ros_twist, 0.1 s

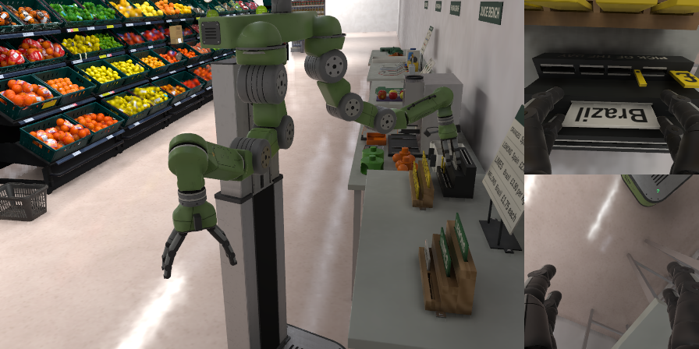R 148 -589 1067, 0 0 -100, 64 77 0, 126, tips 18 -74 147, 18 74 147, -18 74 147, -18 -74 147. L 427 664 980, 21 6 -98, -32 95 -1, 114, tips 18 65 147, 18 -65 147, -18 -66 146, -18 66 146. Base. Camera 783 -1265 1601, -52 78 -34, 84 54 -4

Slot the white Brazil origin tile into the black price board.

right_twist: {linear: {x: 0.000, y: 0.000, z: 0.000}, angular: {x: 0.00, y: 0.00, z: 0.00}}
right_gripper: {position: 0.126}
right_thumb: {thumb_x: 0.000, thumb_y: 0.000, thumb_z: 0.000}
right_index: {index_x: 0.000, index_y: 0.000, index_z: 0.000}
right_middle: {middle_x: 0.000, middle_y: 0.000, middle_z: 0.000}
right_ring: {ring_x: 0.000, ring_y: 0.000, ring_z: 0.000}
left_twist: {linear: {x: 0.000, y: 0.000, z: 0.000}, angular: {x: 0.00, y: 0.00, z: 0.00}}
left_gripper: {position: 0.116}
left_thumb: {thumb_x: 0.000, thumb_y: 0.034, thumb_z: 0.002}
left_index: {index_x: 0.000, index_y: -0.028, index_z: 0.000}
left_middle: {middle_x: 0.000, middle_y: -0.031, middle_z: 0.006}
left_ring: {ring_x: 0.000, ring_y: 0.027, ring_z: 0.005}
cmd_vel: {linear: {x: 0.000, y: 0.000}, angular: {z: 0.00}}
